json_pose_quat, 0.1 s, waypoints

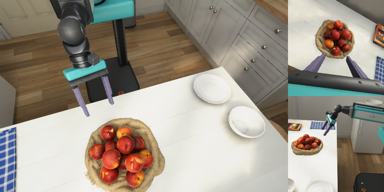R 694 -100 176, 47 1 -88, 29 -95 14, 88. Camera 1019 -49 695, -51 20 -84, 34 94 2
{"arm": {"position": [0.694, -0.100, 0.176], "rotation": [0.032, 0.957, 0.157, 0.240], "gripper": 0.088}}

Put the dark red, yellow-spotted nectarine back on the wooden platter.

{"arm": {"position": [0.694, -0.099, 0.179], "rotation": [0.033, 0.958, 0.158, 0.237]}}
